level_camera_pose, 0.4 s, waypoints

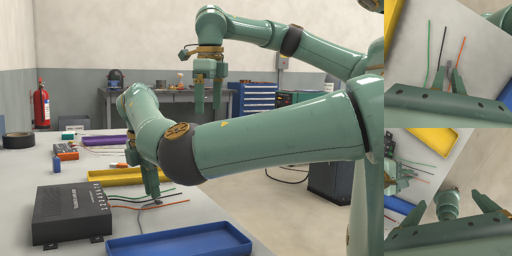R 45 97 913, 0 100 0, 41 0 91, 110. L -87 284 792, 14 98 10, 56 0 -83, 18. Camera 1179, 0 17 99, 100 -2 0
R511524478500600500541500591110 L478571448514598510556500417018

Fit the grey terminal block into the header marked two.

L479576448514598511557500418018
